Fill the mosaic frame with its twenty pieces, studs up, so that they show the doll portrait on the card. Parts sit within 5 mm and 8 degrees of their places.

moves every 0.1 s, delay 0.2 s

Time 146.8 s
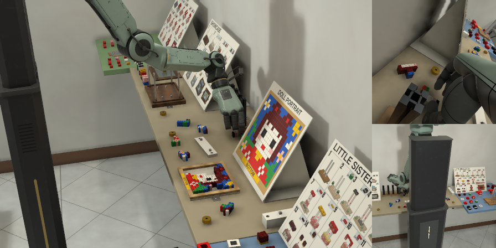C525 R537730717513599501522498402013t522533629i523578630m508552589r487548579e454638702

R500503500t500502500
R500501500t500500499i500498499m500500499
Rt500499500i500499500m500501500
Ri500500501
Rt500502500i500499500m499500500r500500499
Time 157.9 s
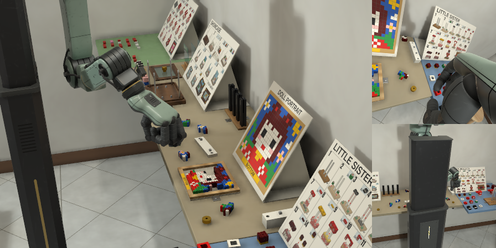C525 R475675600501600501578499437009t522536629i524576631m508552589r487549579e409651681

R491489518499515502500
R496495509500508501500
R499499503
hold
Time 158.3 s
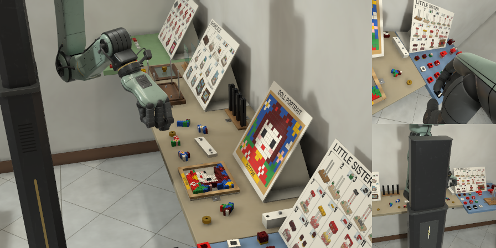C525 R472670606500600500565500424009t522536629i524576631m508552589r487549579e403649689

hold
hold
B500500503
B500500509
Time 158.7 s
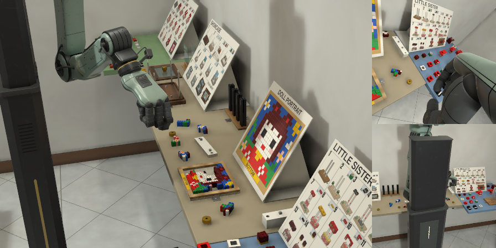C525 R472670606500600500565500424009t522536629i524576631m508552589r487549579e403649689

B500500515
B500500519
B500500524
B500500529
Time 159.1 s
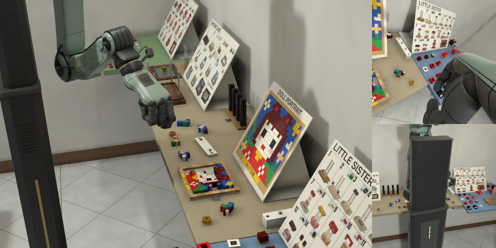C525 R475670609500600500568500427009t522536629i524576631m508552589r487549579e402649689

B500500534
B500500538
R500500501 B500500542
B500500546
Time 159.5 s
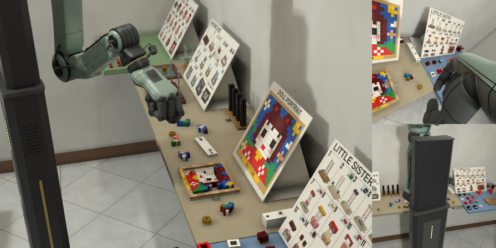C525 R481670619500600500576500436009t522536629i524576631m508552589r487549579e400649690

B500500550
B500500554
B500500557
B500500560
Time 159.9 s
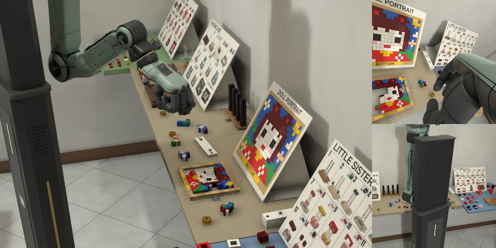C525 R487670632500600500585500447009t522536629i524576631m508552589r487549579e396649690

B500500562
B500500564
B500500565
B500500567
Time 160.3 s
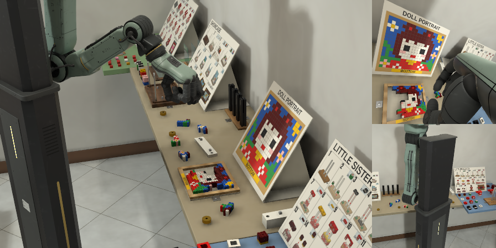C525 R492670651500600500593500464009t522536629i524576631m508552589r487549579e392649690

B500500569
B500500569
B500500569
B500500569
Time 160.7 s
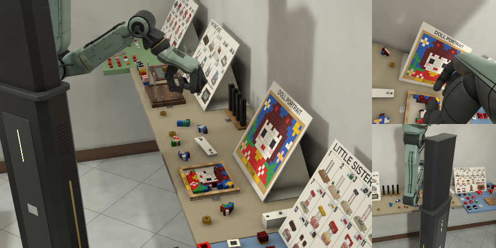C525 R494670672500600500599500484009t522536629i524576631m508552589r487549579e388649690

B500500568
B500500567
B500500565
B500500564
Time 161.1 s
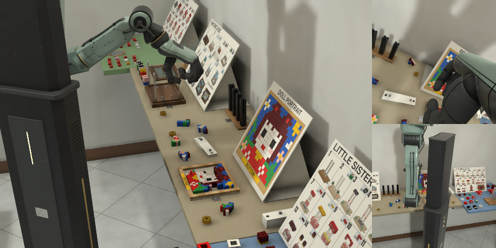C525 R490670695500600500600500508009t522536629i524576631m508552589r487549579e383649688

B500500562
B500500560
B500500557
B500500553
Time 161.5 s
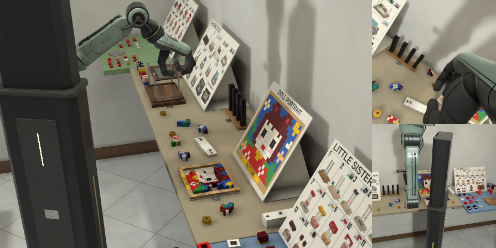C525 R485670711500600500597500525009t522536629i524576631m508552589r487549579e380649685

B500500549
B500500546
B500500542
B500500538
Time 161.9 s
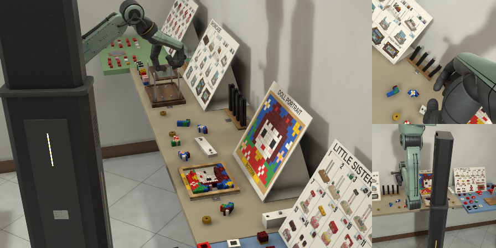C525 R477670725500600500592500539009t522536629i524576631m508552589r487549579e378649683

B500500533
B500500528
B500500524
B500500519
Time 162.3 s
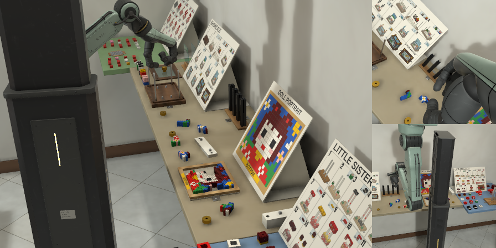C525 R471670733500600500587500549009t522536629i524576631m508552589r487549579e376649681

B500500513
R501500500 B500500508
B499500503
B493500501
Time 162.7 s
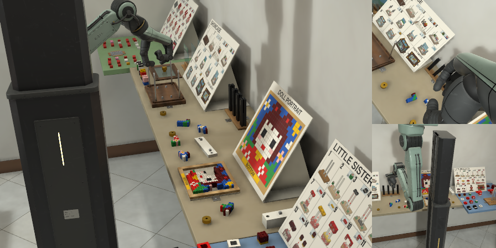C525 R468670736500600500585500553009t522536629i524576631m508552589r487549579e376649680

B483500500
B472500499
B462500499
B454500499
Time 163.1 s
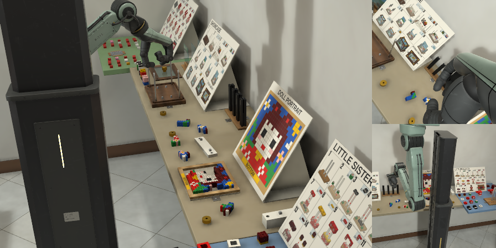C525 R469671730500600499585500553009t522536629i524576631m508552589r487549579e377649673

B448500499
B446500499
B446500499
B449500499
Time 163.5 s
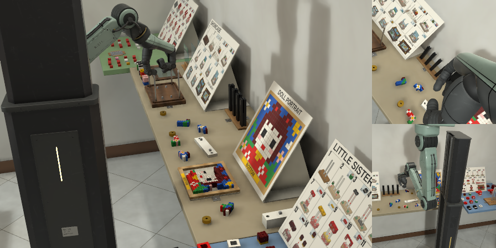C525 R472670707500600500585500553009t522536629i524576631m508552589r487549579e380649652

R500500500 B454500499
B463500499
B473500500
B484500500
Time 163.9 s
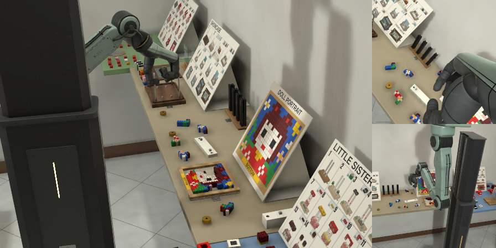C525 R475670686500600500585500552009t522536629i524576631m508552589r487549579e382649632

B494500499
B500500493
B501500485
B500500475
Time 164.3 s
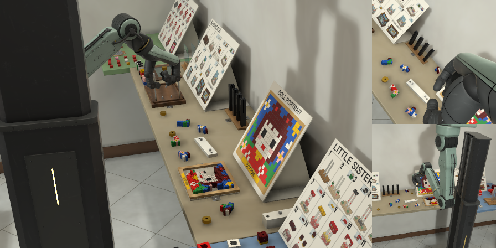C525 R476670682500600500586500551009t522536629i524576631m508552589r487549579e383649628

B500500467
B500500459
B500500453
R500500500 B500500447
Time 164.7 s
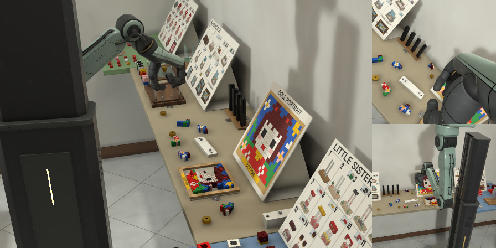C525 R482670674500600500590500543009t522536629i524576631m508552589r487549579e384649629

B501500442
B500500438
B500500437
B500500437
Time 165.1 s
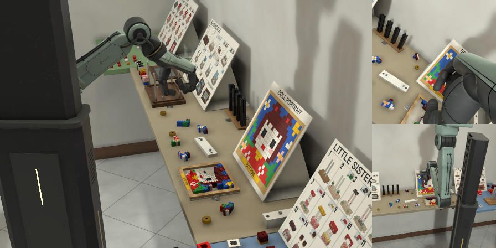C525 R491670659500600500596500527009t522536629i524576631m508552589r487549579e387649632

B500500437
B500500438
B500500441
B500500445
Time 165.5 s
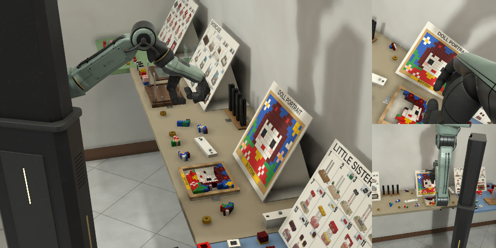C525 R498670641500600500600500507009t522536629i524576631m508552589r487549579e390649635

B500500451
B500500457
B500500464
B500500473
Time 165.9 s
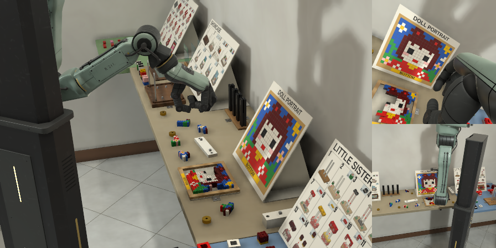C525 R500670626500600500600500492009t522536629i524576631m508552589r487549579e393649636

B500500482
B500500490
R500500501
hold
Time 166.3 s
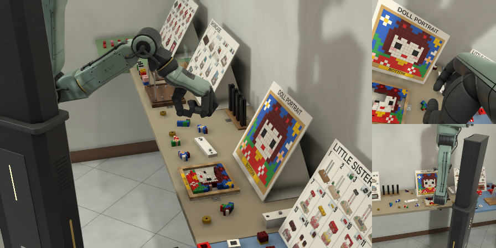C525 R501670619500600500599500486009t522536629i524576631m508552589r487549579e394649637

hold
hold
R502498505t500497500i499503499
R504497512t500493500i499507499
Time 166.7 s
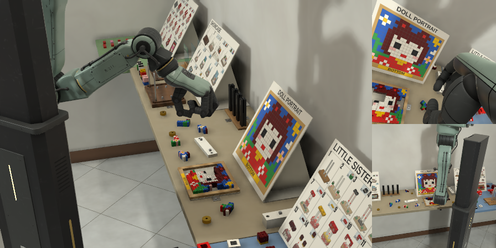C525 R501670620500600500599500486009t522536629i524576631m508552589r487549579e394649637

R508503522
R510509532
R510512540
R509513544500499500500i500501500
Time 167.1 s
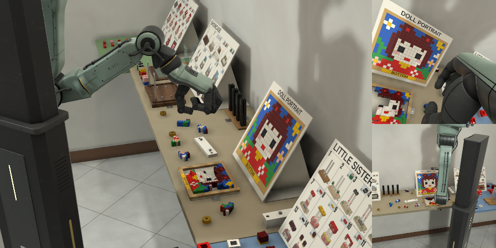C525 R505672631500600500599500485019t522529629i523583630m508552590r487549579e396650634

R508512547501497500500
R507510551501496499500
R505509554501495499500
R503509556501494500500
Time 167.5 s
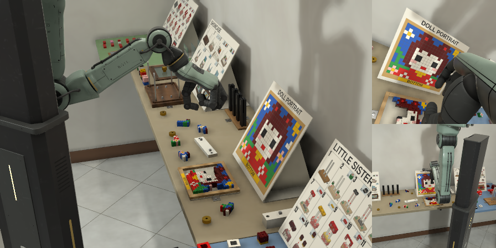C525 R508677650500600499599500489020t522529629i523584630m508552590r487549579e400650630

R502509557501494500500
R501509557501494499500
R499509557501494499500
R498510556501494500500
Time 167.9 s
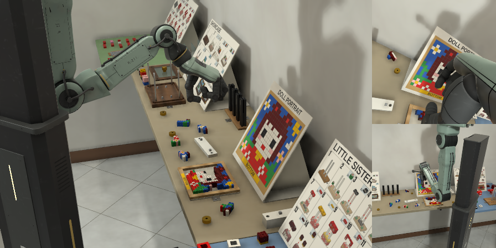C525 R510681675501600499600499497020t522529629i523584630m508552590r487549579e408651631

R497512556501494500500
R496515555501494500500
R496519554501494500500
R495523552502494500500
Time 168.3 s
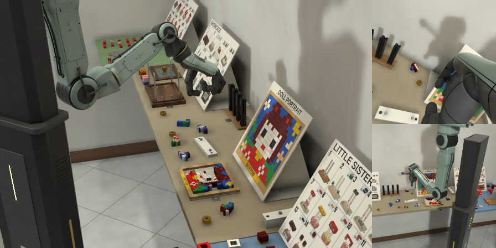C525 R509686700502600499600498506020t522529629i523584630m508552590r487549579e417651638

R495530546502495500500
R495538541501497500500
R496542533501498500500
R497544523
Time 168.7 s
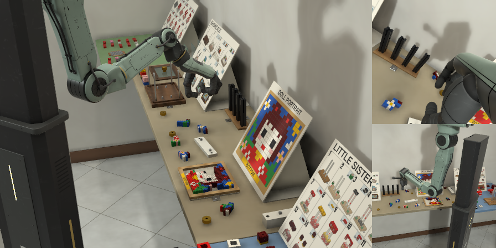C525 R507700722502600499599498513020t522529629i523584630m508552590r487549579e423649647

R498542513
R499537507
R500531502
R501525500
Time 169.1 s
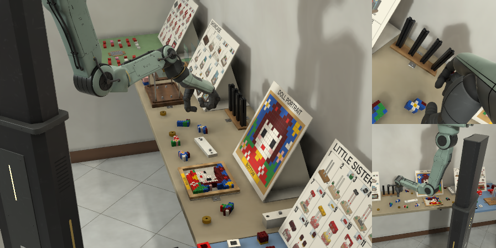C525 R506718730502600499599498514020t522529629i523584630m508552590r487549579e426648652

R501516499
R500507499
hold
hold
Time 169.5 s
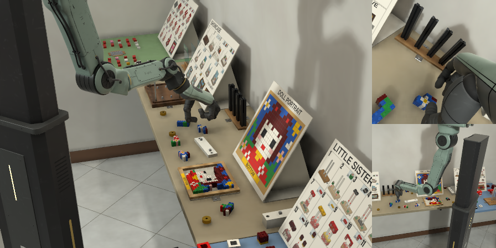C525 R506725730502600500599498514020t522529629i523584630m508552590r487549579e427648653

hold
R501505499
R501511499
R501513499
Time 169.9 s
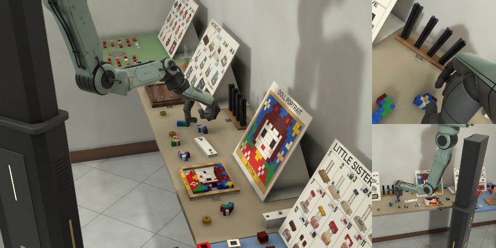C525 R506726730502600500599498514020t522529629i523584630m508552590r487549579e427648653

R500512499
R500508500
R500504500
hold
